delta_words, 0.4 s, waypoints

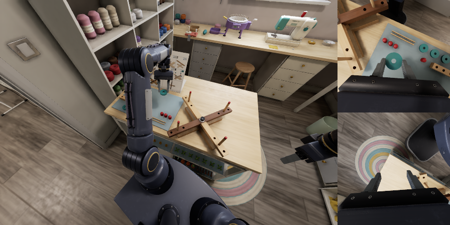R 471 441 113, 0 100 0, -98 0 -22, 70. L -33 501 545, -3 91 -41, -100 0 7, 43. Base. Head 37 54. Camera 674, 0 81 59, 100 0 0

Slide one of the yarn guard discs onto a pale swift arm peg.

R right 0 L right 156 up 30 near 7 ccw 23 close 10 B500500500
